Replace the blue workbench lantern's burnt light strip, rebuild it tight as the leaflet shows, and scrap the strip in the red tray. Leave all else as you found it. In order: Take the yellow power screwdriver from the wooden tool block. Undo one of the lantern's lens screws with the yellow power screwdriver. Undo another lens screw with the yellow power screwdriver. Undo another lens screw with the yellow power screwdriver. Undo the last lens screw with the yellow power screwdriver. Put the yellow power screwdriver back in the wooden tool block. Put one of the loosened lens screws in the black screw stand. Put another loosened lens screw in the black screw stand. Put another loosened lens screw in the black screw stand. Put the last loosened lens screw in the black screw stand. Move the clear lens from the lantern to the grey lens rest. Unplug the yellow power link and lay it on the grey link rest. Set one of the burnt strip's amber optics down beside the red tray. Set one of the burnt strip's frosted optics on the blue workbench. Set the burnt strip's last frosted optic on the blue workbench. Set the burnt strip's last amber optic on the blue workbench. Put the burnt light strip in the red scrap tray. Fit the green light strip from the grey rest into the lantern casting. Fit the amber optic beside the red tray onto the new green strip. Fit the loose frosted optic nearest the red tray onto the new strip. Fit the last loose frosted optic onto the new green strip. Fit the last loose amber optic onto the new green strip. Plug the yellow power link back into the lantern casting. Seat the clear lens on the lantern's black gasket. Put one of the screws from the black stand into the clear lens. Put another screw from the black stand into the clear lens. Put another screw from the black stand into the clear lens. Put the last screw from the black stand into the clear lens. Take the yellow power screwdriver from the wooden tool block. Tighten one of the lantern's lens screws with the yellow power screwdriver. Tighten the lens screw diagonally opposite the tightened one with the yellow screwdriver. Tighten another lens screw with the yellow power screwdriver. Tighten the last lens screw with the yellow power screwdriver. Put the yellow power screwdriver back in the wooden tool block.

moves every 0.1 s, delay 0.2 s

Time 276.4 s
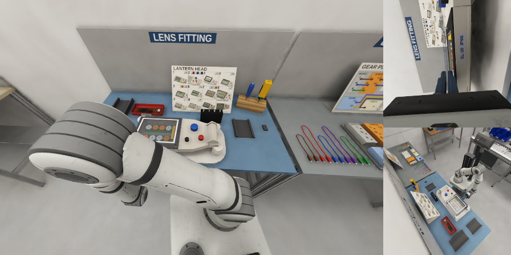C550 R450633335505505600500600495003e462537275 E492551

hold
hold
R500499500499500500515
R500498500499500500506
hold
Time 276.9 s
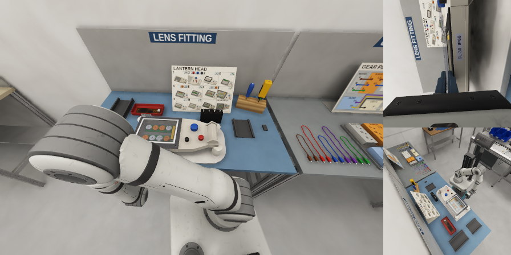C550 R450633335505506600500600494003e462537275 E492551

R500499499
R500499496
R500499491
R500500490501500500500
R500501491
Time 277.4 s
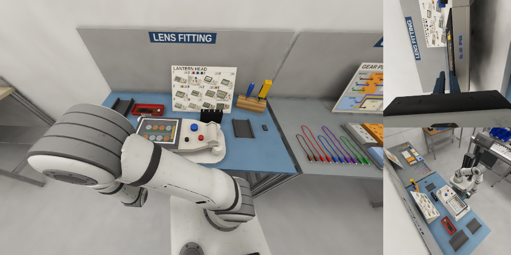C550 R450632334505506600500600494009e463537274 E492551

R499503495502500500500
R499506497503500500500
R499509497503500500500
R499511497502500500500
hold
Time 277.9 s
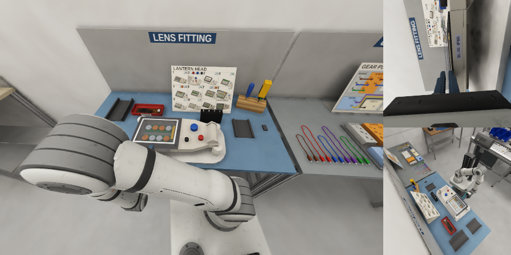C550 R450633332505500600500600500005e458541273 E492551

hold
hold
R499509492496499500511
R499508486
R499501485
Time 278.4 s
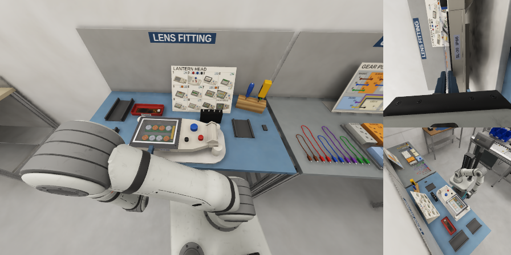C550 R450634331505496600500600504004e456543272 E492551

R499488491496500500500
R501478501490501501500
R501476505482501501500
R508478512475502503500
R518482521472504505500
